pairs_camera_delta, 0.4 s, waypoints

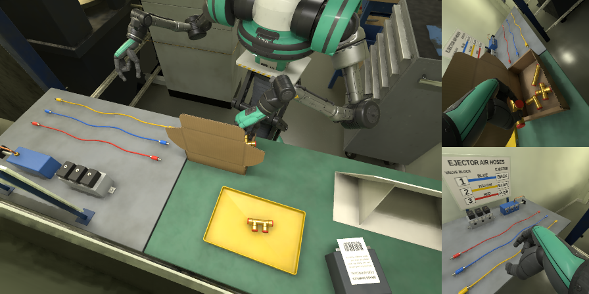R -364 -287 901, 19 90 38, -96 26 -13, 25, tips 15 19 125, 15 74 126, 6 43 74, -10 41 66, -21 39 59. L 89 -36 785, 6 73 68, 99 3 -12, 6, tips 15 -32 123, 16 -62 125, 6 -45 63, -11 -43 56, -22 -42 51. Base. Camera 783, -3 -55 -84

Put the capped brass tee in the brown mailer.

R: position x=+0 y=+0 z=+0 rotation rx=-0.1 ry=+0.0 rz=+0.0 grip=-1 thumb thumb_x=+0 thumb_y=+0 thumb_z=+0 index index_x=+0 index_y=+0 index_z=+0 middle middle_x=+0 middle_y=+1 middle_z=-1 ring ring_x=+0 ring_y=+0 ring_z=-1 little little_x=-1 little_y=+1 little_z=-1 | L: position x=-79 y=+19 z=+28 rotation rx=-14.7 ry=+0.6 rz=+11.1 grip=-6 thumb thumb_x=+4 thumb_y=-30 thumb_z=-12 index index_x=+5 index_y=+29 index_z=-13 middle middle_x=+0 middle_y=+0 middle_z=+0 ring ring_x=+0 ring_y=+0 ring_z=+0 little little_x=+1 little_y=+1 little_z=+0 | base forward=+0 left=+0 turn_left=+0.0
